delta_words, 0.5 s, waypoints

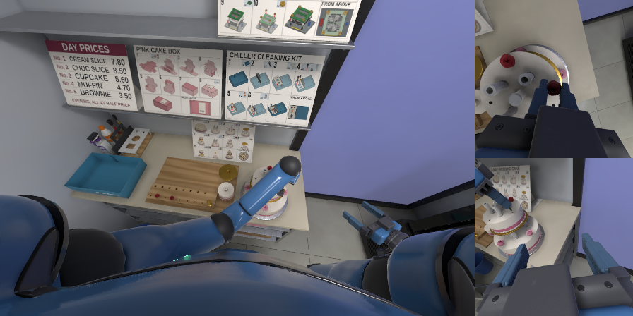R 483 649 197, -36 40 84, 92 0 40, 94. L 227 682 361, 19 94 28, 82 0 -57, 24. Base. Camera 940, 0 82 58, 100 0 0

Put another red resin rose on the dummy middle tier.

R left 1 L left 1 down 24 close 24 B500500500
